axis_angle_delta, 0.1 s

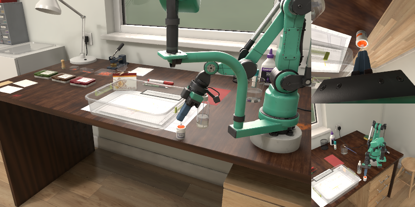R 108 272 75, 10 47 -88, -98 18 -1, 0. Camera -638 565 458, 89 -25 -39, -28 -96 -1

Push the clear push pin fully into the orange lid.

position: 0.0 0.0 -0.4; gripper: 0.0
